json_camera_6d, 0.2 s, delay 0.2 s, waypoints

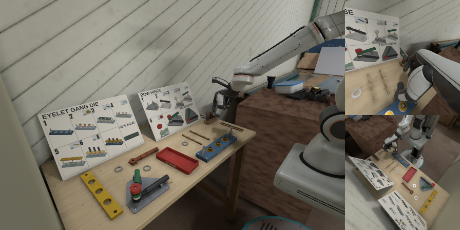R 234 -7 994, -26 87 42, 10 -41 91, 27, tips 24 33 155, 24 100 157, 9 62 105, -14 57 93, -30 56 84. Base. Camera 546, -2 -92 -39
{"arm": {"position": [0.234, -0.007, 0.994], "rotation": [-0.959, -0.281, -0.024, 0.097, -0.410, 0.907], "gripper": 0.027, "thumb": [0.024, 0.033, 0.155], "index": [0.024, 0.100, 0.157], "middle": [0.009, 0.062, 0.105], "ring": [-0.014, 0.057, 0.093], "little": [-0.030, 0.056, 0.084]}, "base": [0.000, 0.000, 0.000]}

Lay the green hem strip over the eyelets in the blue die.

{"arm": {"position": [0.231, -0.027, 1.045], "rotation": [-0.974, -0.192, -0.124, -0.035, -0.414, 0.910], "gripper": 0.026, "thumb": [0.024, 0.033, 0.155], "index": [0.024, 0.101, 0.157], "middle": [0.009, 0.062, 0.105], "ring": [-0.014, 0.057, 0.093], "little": [-0.030, 0.056, 0.084]}, "base": [0.000, 0.000, 0.000]}
